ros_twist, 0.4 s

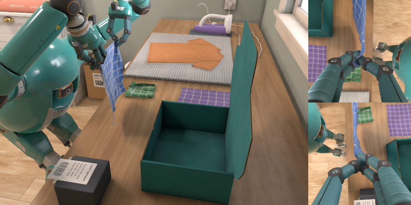R 463 -158 1044, -9 46 -88, 98 21 0, 0, tips 0 2 142, 12 2 146, -12 -8 142. L 414 56 1042, 8 -37 -93, -98 -20 0, 0, tips 0 3 144, 12 -3 146, -12 -1 146. Base. Camera 953 -783 1382, -36 77 -53, 91 42 0

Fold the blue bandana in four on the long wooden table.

right_twist: {linear: {x: -0.001, y: 0.000, z: 0.000}, angular: {x: -0.01, y: 0.01, z: -0.01}}
right_gripper: {position: 0.000}
right_thumb: {thumb_x: 0.000, thumb_y: 0.000, thumb_z: 0.000}
right_index: {index_x: 0.000, index_y: 0.000, index_z: 0.000}
right_middle: {middle_x: 0.000, middle_y: 0.000, middle_z: 0.000}
left_twist: {linear: {x: -0.001, y: 0.000, z: -0.002}, angular: {x: 0.02, y: 0.00, z: 0.00}}
left_gripper: {position: 0.000}
left_thumb: {thumb_x: 0.000, thumb_y: 0.000, thumb_z: 0.000}
left_index: {index_x: 0.000, index_y: 0.000, index_z: 0.000}
left_middle: {middle_x: 0.000, middle_y: 0.000, middle_z: 0.000}
cmd_vel: {linear: {x: 0.000, y: 0.000}, angular: {z: 0.000}}
